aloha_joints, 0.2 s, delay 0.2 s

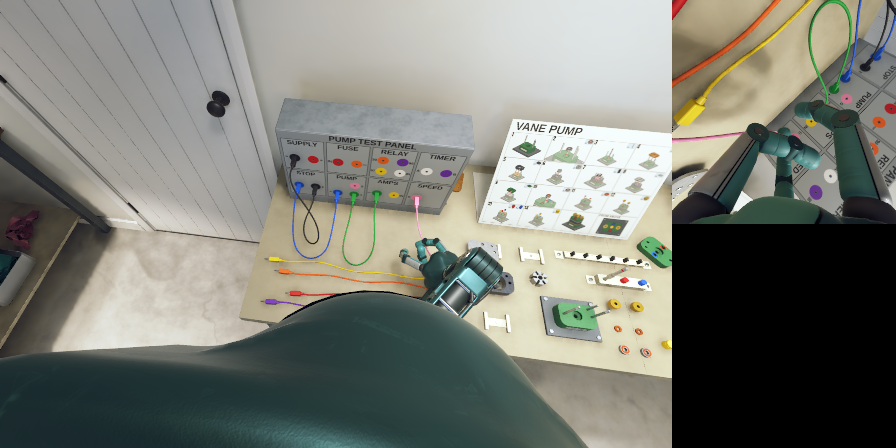R joints 27 8 92 11 -97 -72, 483 -61 925, 55 56 -62, 43 45 78, 35, tips 0 30 106, 20 12 152, -21 12 152. Torso joints 811. Base. Head 18 61. Camera 93 21 1688, 47 16 -87, 32 -95 0
[0.478, 0.141, 1.604, 0.195, -1.684, -1.252, 0.24, 0.000, 0.030, 0.106, 0.020, 0.012, 0.152, -0.021, 0.012, 0.152, 0.811, 0.000, 0.000, 0.000, 0.321, 1.057]

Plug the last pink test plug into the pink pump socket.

[0.595, 0.127, 1.595, 0.194, -1.744, -1.691, 0.23, 0.000, 0.030, 0.106, 0.020, 0.011, 0.151, -0.021, 0.012, 0.152, 0.811, 0.000, 0.000, 0.000, 0.319, 1.056]
